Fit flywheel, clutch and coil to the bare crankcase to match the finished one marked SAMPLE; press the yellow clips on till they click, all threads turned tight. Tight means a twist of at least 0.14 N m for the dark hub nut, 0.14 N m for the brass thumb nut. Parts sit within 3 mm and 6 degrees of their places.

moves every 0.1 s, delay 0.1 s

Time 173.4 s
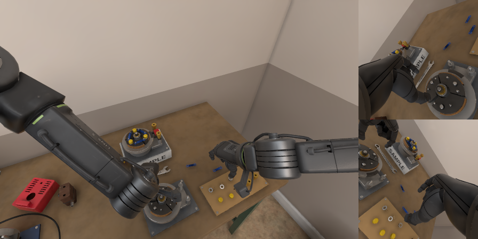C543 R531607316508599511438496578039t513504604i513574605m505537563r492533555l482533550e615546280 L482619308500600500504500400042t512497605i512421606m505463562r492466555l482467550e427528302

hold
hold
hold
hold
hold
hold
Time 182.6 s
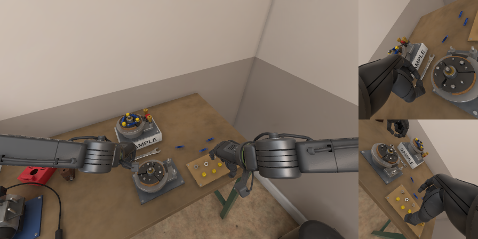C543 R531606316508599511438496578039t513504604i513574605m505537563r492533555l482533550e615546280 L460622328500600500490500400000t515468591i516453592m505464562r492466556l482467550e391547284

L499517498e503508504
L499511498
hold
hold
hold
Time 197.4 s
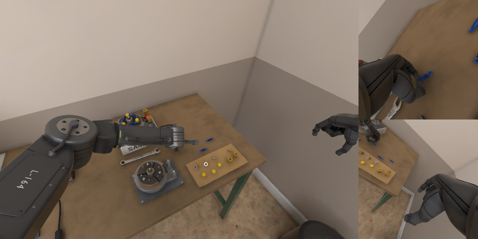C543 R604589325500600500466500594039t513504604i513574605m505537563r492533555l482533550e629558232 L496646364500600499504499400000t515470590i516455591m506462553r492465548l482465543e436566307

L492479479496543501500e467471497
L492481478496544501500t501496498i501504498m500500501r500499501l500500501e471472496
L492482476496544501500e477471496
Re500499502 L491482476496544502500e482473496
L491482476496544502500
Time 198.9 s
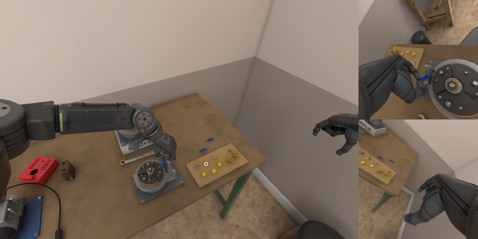C543 R604589325500600500466500594039t513504604i513574605m505537563r492533555l482533550e629558232 L486627334482598506405481526000t515470591i516455591m506462553r491464547l481465543e415554301

L489497470501544503500
L489501471502544503500
L490506473502542503500
L493512480502533503500
L496516488501521502500
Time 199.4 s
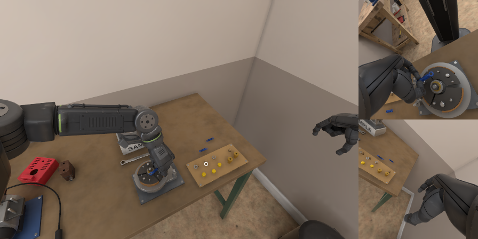C543 R604589325500600500466500594039t513504604i513574605m505537563r492533555l482533550e629558232 L482627324485597519435476572000t515470591i516455591m506462553r491464547l481465543e415554301

L498513495500511501500e507504503
hold
hold
hold
hold
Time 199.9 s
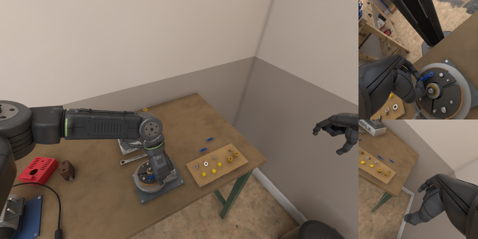C543 R604589325500600500466500594039t513504604i513574605m505537563r492533555l482533550e629558232 L482631321487597522451474583000t515470591i516455591m506462553r491464547l481465543e417555302

L499500499500499501500
L499500499499498502500
L500500499498498503500
L500500498498497504500
L500501498
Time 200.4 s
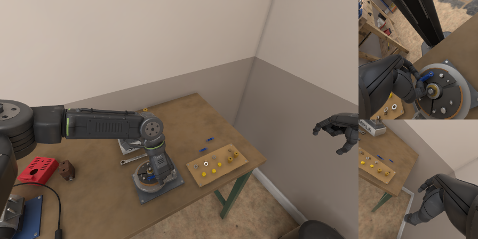C543 R604589325500600500466500594039t513504604i513574605m505537563r492533555l482533550e629558232 L482631321485597521450474583000t515470591i516455591m506462553r491464547l481465543e418555303

L499502498
L499503499
L499503499
L499502499
L499502499
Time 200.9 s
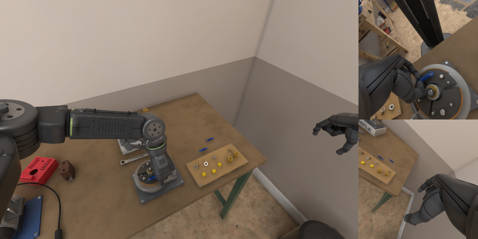C543 R604589325500600500466500594039t513504604i513574605m505537563r492533555l482533550e629558232 L482632321482596520449474582000t515470591i516455591m506462553r491464547l481465543e419556303

hold
L499502499
hold
hold
hold
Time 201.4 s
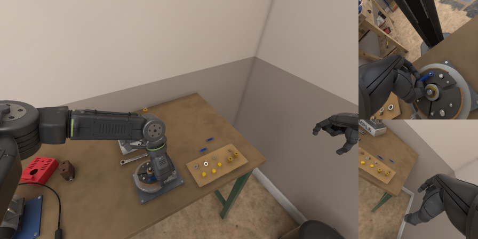C543 R604589325500600500466500594039t513504604i513574605m505537563r492533555l482533550e629558232 L482633321482596520449474582000t515470591i516455591m506462553r491464547l481465543e419556303

hold
Lt501497498i500502499
Lt500501500i500501500
Li500499500
Lt500502500i500498500
Lt500503500i500497500
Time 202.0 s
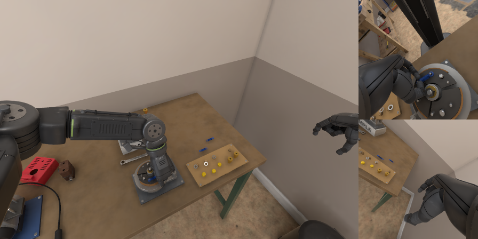C543 R604589325500600500466500594039t513504604i513574605m505537563r492533555l482533550e629558232 L482633321482596520449474582000t515471591i516455591m506462553r491464547l481465543e419556303

Lt500503500i500497500
Lt500501500i500496500m500501503r500500501l500500501
Li499497500
L499497499
L499492499r500500501l500500501
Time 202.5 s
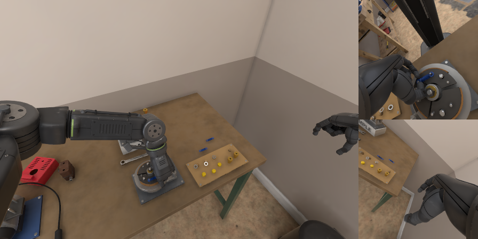C543 R604589325500600500466500594039t513504604i513574605m505537563r492533555l482533550e629558232 L482633321482596520449474582004t515473591i515449591m506463556r492464548l481465544e419556303

L499485499r500500501
L499478499m500500502r500500502l501501502
L499473499t500499500m500500504r500502505l501500502e498484500
L499472499m500500505l501502503e501476500
L499477499r500500503e504476501
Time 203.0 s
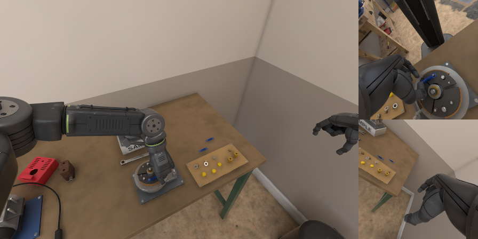C543 R604589325500600500466500594039t513504604i513574605m505537563r492533555l482533550e629558232 L482626321482596520449474582004t515473591i515449591m506464559r492466552l482466546e418551303

Lr500500502l500501502e504484501
R499498499 Lm500500502r500500502
L499498499l500500501
Ll500500501
Ll501500501
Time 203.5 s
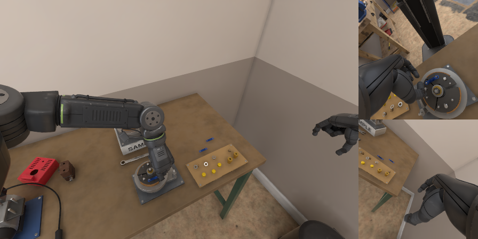C543 R604589325500600500466500594039t513504604i513574605m505537563r492533555l482533550e629558232 L482621321482596520449474582004t515473591i515449591m506464562r492466555l482467549e418547303

Ll501500501
Rt500499500i500502500
Rt500494500i500507500
Rt500489500i500512500
Rt500488499i500512499
Rt500491499
hold
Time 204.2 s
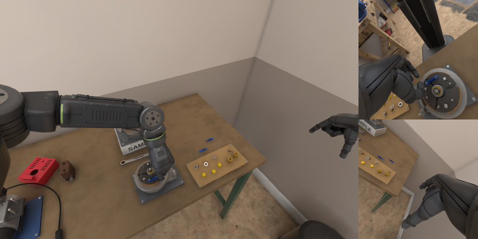C543 R604589325500600500466500594059t513491604i513588604m505537563r492533555l482533550e629558232 L482621321482596520449474582004t515473591i515449591m506464562r492466555l482467550e418547303

hold
hold
R494499503t500502501i500497501 L491496499499494500500
R487501509t500508501i500492499 L481493499499487499500
R479508516500499500500t500511498i500488492 L469489499498478498500
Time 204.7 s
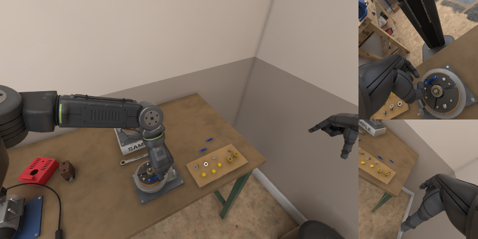C543 R602589326500600500466500594056t513491604i513583605m505537563r492533555l482533550e629558234 L479620321481597518444474579004t515473591i515449591m506464562r492466555l482467550e415547301

R473516521500498500500t500512494i500489489 L460487498498473497500
R467524526i500490488 L452484498498467497500
R462530529501498500500i501490493 L447481498498462496500e447492459
R459534532501498500500i501490497 L442480498498459496500e446492451
R457536534501497500500t499496489i501491499 L440479497498458495500
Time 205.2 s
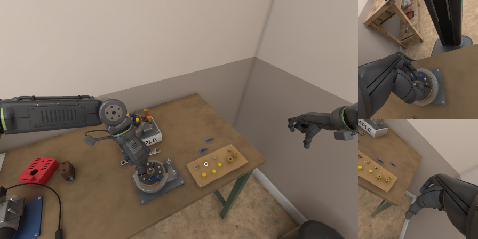C543 R591598336500600500464500593030t514509607i513566592m505537563r492533555l482533550e629553244 L463614320480598508416479550004t515473591i515449591m506464563r492466555l482467550e399545291

R456537535t499500488i501495500 L439479497499457495500
R455537536501498500500t500508491i501495500 L439479497499457495500
R455537536501498500500t501511495i501495500e475493560 L439479497500457495500
R455538536501497500500t500510497i500496500e470497560 L439479497501457495500
R456538536501497500500t501510499 L439479496502457496500
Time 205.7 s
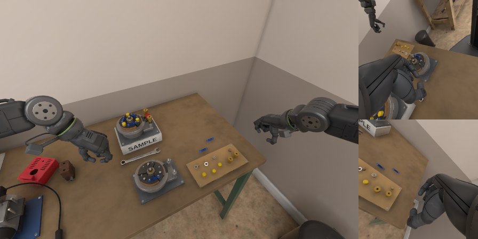C543 R573613351500600499460501592019t514514591i515556592m505537563r492533555l482533550e623548267 L437606319487599496401487490004t515473591i515449591m506464563r492466555l482467550e379545265

R456538536501497500500t500502500i500499499 L439480496502458496500
R456537536t500500499i501496498m500500498r500501499l500500499 L440480496503458497500
R456537536501498500500t500501500i500499500m500500499r499500500l501500500 L440479496503457497500
R458536534501498500500t501504500i500501501m500500501 L441479496503458498500
R461534533501498500500m500500501r500500501l500500501 L443480496504460498500
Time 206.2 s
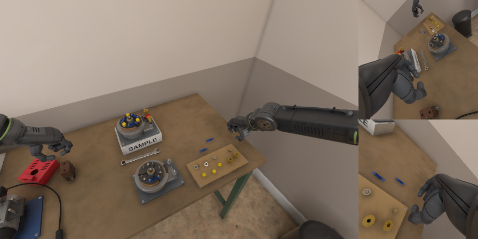C543 R555630367500600499457501590012t514520590i515553591m505537561r492534555l482533550e607552290 L412597318497600495426494434004t515473591i515449591m506464563r492466555l482467550e371551238

R465530529502498500500t500501500i500499500e455521532 L448482496504464499500
R470527525t500503499i501496499m500500498r500500499l500500499 L455484497503468499500
R477523520502499500500t500501500i499500500m500500501r500500501l501500500 L464486497503473500500
R484518515i499502500m500500501r500500501 L472489498502479501500
R491512508m500500501r500500501 L484493498502487501500
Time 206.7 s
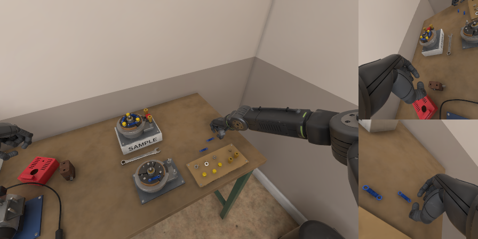C543 R542641378500600499454501589008t515524590i515553591m505536562r492534555l482533550e590560303 L393590317501600499465499406004t515473591i515449591m506464563r492466555l482467550e372557224

Ri500501500 L493496499
hold
hold
hold
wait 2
R502499499 L502499499
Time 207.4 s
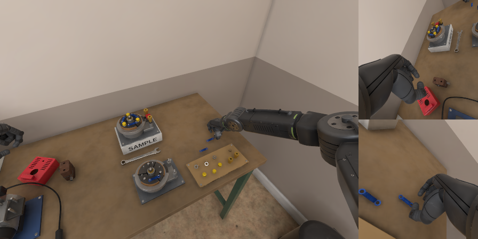C543 R540644379500600500454500589009t515524590i515555591m505536563r492534556l483533550e586563304 L389589317500600500473500404004t515473591i515449591m506464563r492466555l482467550e372558222

R503500499 L503499499
hold
hold
R501499499
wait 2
R501504499
R501510499
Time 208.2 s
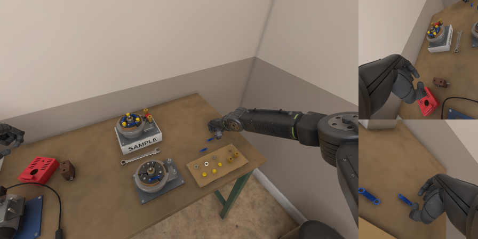C543 R540644380500600500454500589009t515524590i515555591m505536563r492534556l483533550e587563304 L390589317500600500473500404004t515473591i515449591m506464563r492466555l482467550e372558222

R501515499
R501517499500499500500
R501515499
R501512499
R500507499
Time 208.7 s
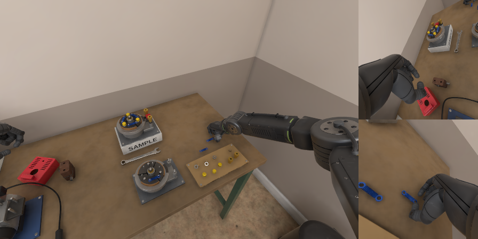C543 R541650380500600500454500589009t515524590i515555591m505536563r492534556l483533550e584568304 L390589317500600500473500404004t515473591i515449591m506464563r492466555l482467550e372558222

hold
hold
hold
Rt500505500i500496500
hold
Ri501496500
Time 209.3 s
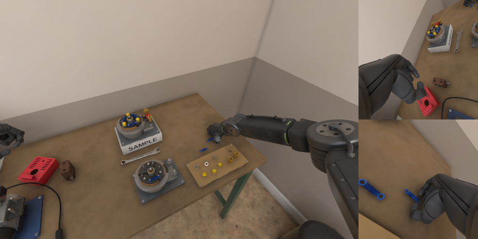C543 R540651380500600500454500589008t515525590i515554591m505536562r492534556l483533550e584569304 L390589317500600500473500404004t515473591i515449591m506464563r492466555l482467550e372558222

Ri501496501
Ri501496501
Rt500501500i500496500
Rt500503500i500495500
Rt500500499i500499499
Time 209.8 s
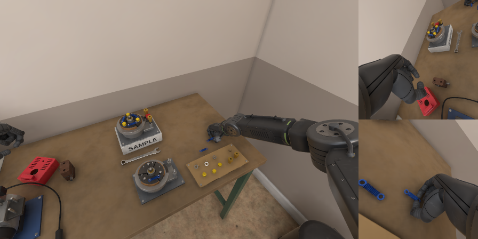C543 R540651380500600500454500589001t515529591i516548592m505536562r492534556l483533550e584569304 L390589317500600500473500404004t515473591i515449591m506464563r492466555l482467550e372558222

Rt500503498i500498498m500500499r500500498l500500499
Rt501504497i501496497m500500497l500500498
R501500499r500500497
Ri501496499m500500497l500500498
Rt500504499m500500497r500500498l501500498
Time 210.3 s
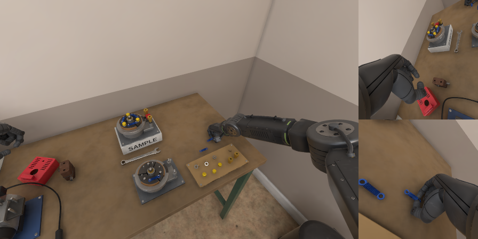C543 R540651380500600500454500589000t515530590i516546591m505536560r492534554l482533549e584569304 L390589317500600500473500404004t515473591i515449591m506464563r492466555l482467550e372558222

Rr500500498
Ri500496498m500500497r500500498l500500498
hold
R501498499t501505498m500500497r500500498l500500498
R500494498
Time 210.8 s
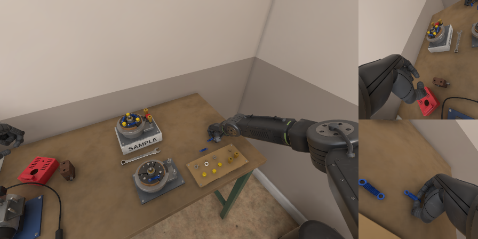C543 R540651380500600500454500589000t514530590i516546591m505537556r492533551l482533546e584569304 L390589317500600500473500404004t515473591i515449591m506464563r492466555l482467550e372558222

R499488497500501500500r500500498l500501498
R493482492499504500500m500501499r500501498
R486479487498509500500
R476479478496514499500
R468481471496519498500
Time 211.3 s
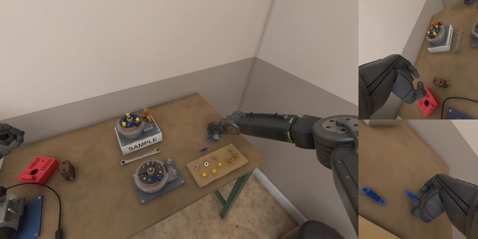C543 R537646377501600499459501591000t515530590i516546591m505537553r492534548l482534544e586563304 L390589317500600500473500404004t515473591i515449591m506464563r492466555l482467550e372558222

R460482465495523498500m500500499r499501499l500501499e490489506 L501499499
R454482461495525498500e480490510
R450482458494527499500
R449482456494528499500
R449483455493528500500
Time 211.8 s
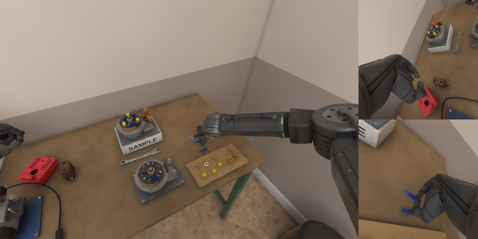C543 R520638362501600491492509599000t515530590i516546591m505537552r491535547l482535543e579559308 L390589317500600500473500404004t515473591i515449591m506464563r492466555l482467550e372558222

R448482455493528500500e455491513
R448483454492528500500e446480513
R449483455492528501500e440470511 Le500502502
R452484456493526501500e438467506
R456485459493524501500e439466501
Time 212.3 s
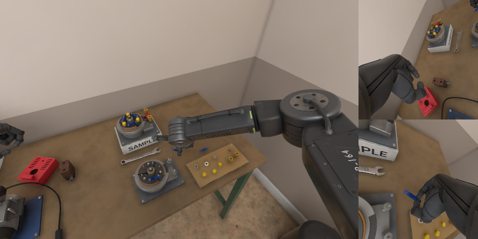C543 R500632345495598483528517594000t515530590i516546591m505537552r491535547l482535543e563554312 L390589317500600500473500404004t515473591i515449591m506464563r492466555l482467550e372558222

R462488464494522501500e447471497
R468493470495519502500
R478502479496513501500
R488510487497507501500e486513499
R495510493e494514500 Le500498502
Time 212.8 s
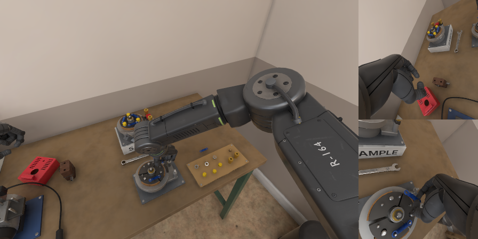C543 R484628332487597479554524580000t515530590i516546591m505537552r491535547l482535543e544545312 L390589317500600500473500404004t515473591i515449591m506464563r492466555l482467550e373558222

R499506497
hold
hold
hold
hold
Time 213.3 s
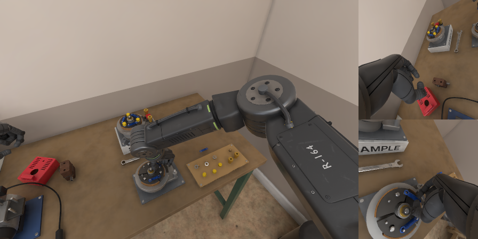C543 R483631330487597478556526579000t515530590i516546591m505537552r491535547l482535543e543548312 L390589317500600500473500404004t515473591i515449591m506464563r492466555l482467550e372558222

R501500499
R501500498501501501500
R501501498
R501502498
R501503499
R501504499
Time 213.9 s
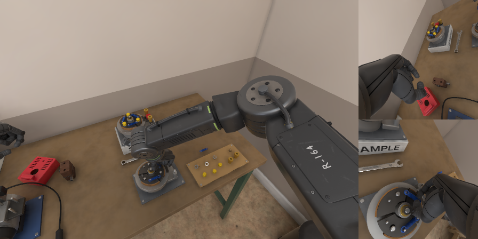C543 R483631330486597479557526578000t515530590i516546591m505537552r491535547l482535543e543548312 L390589317500600500473500404004t515473591i515449591m506464563r492466555l482467550e372558222

R501504499
R501503499
R501502499
R501502499
hold
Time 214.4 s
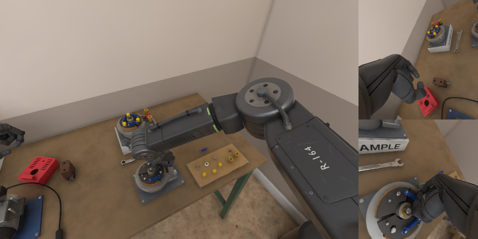C543 R483633330486597479557526578000t515530590i516546591m505537552r491535547l482535543e543549312 L390589317500600500473500404004t515473591i515449591m506464563r492466555l482467550e372558222

R501501499
hold
Ri501496499m500500501r500501500
Rt500504498
hold
R501499499t500505498
Ri500496498m500500499
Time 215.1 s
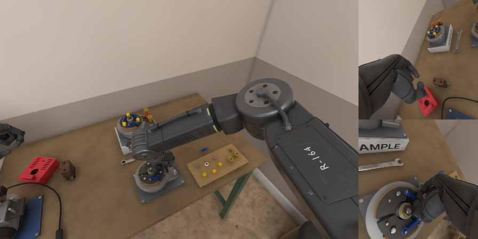C543 R483633330486597479557526578000t514530590i516546591m505537553r491536547l482535543e543550312 L390589317500600500473500404004t515473591i515449591m506464563r492466555l482467550e372558222

hold
R501500499
hold
hold
Rt500502499i500498499
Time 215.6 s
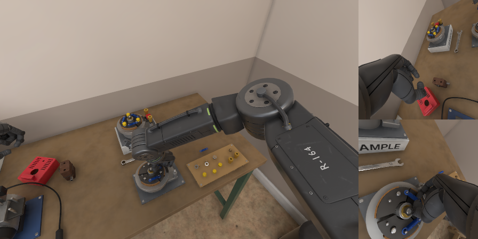C543 R483633330486597479557526578000t514530590i516546591m505537552r491536547l482535543e543550312 L390589317500600500473500404004t515473591i515449591m506464563r492466555l482467550e372558222

Rt500501500i500500501
Rt500499500i500501500
Rt500498500i500502500
Rt500498500i500503500
Rt500498500
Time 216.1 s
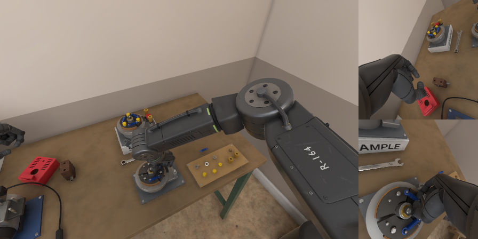C543 R483633330486597479557526578001t514529590i516547591m505537552r491536547l482535543e543550312 L390589317500600500473500404004t515473591i515449591m506464563r492466555l482467550e372558222

Rt500498500i499503501
hold
R500497499t500498500
R500492499
R501485499t501498500e500488499
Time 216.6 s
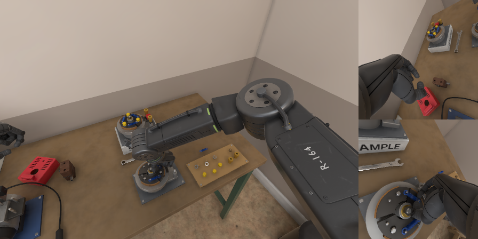C543 R483633330486597479557526578004t514527590i515550592m505537552r491536547l482535543e543549312 L390589317500600500473500404004t515473591i515449591m506464563r492466555l482467550e372558222

R501477499e499477498
R501472499t501501500i500501499m500499503r500499502l500499502e499473497
R501471499t500502501i500501500m500499505r500499503l500499504e500475497
R501477499
R501486499m500500505r500499505
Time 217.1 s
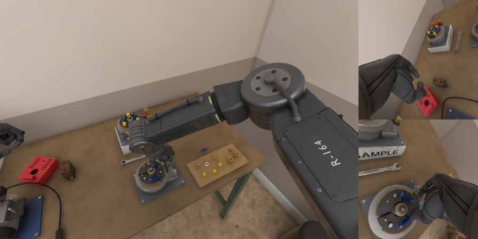C543 R483623330485597479557526578005t515527590i515551592m505536556r491535550l482534545e543540311 L390589317500600500473500404004t515473591i515449591m506464563r492466555l482467550e372558222

Rm500500505l501499503
Rr500499504
R501499499r500500502l501499502
Rm500500501l500500502
R502499500500499500500t500497500i499503500r500500501
R507498503500497499500e502494499
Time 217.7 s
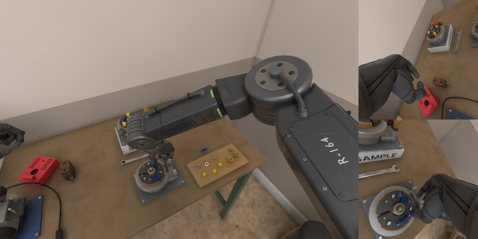C543 R483621330486597479557526578004t514527591i515551592m505536561r492534555l482533549e543539310 L390589317500600500473500404004t515473591i515449591m506464563r492466555l482467550e372558222

R513497508500493498500e506491499
R522501514501487496500
R529507520502482494500
R536515524502476492500
R542519528503472490500
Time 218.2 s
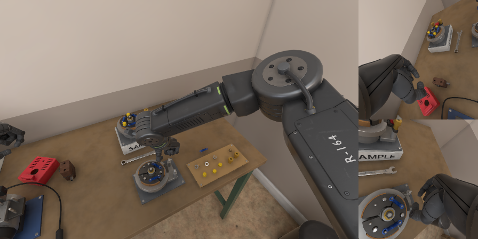C543 R490622335494597478545522587008t514524591i514554592m505536562r492534555l482533550e549537311 L390589317501600500473500404004t515473591i515449591m506464563r492466555l482467550e373558222

R546522531504469490500e532515503
R548523532506468490500e543525502
R550524533507467490500e547529500
R551524533508467491500e547528497
R550523532509468492500e545526494
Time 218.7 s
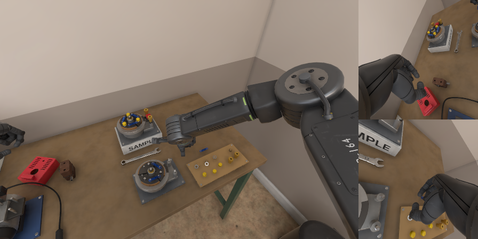C543 R508630348515598485509514599008t514524591i514554592m505536562r492534555l482533550e561543311 L390589317501600500473500404004t515473591i515449591m506464563r492466555l482467550e372558222

R547522529509469493500e545527491
R542520525509473494500e541527489 Le500500502
R536518521508476495500e536527488
R529516517507482497500
R522514512505486498500
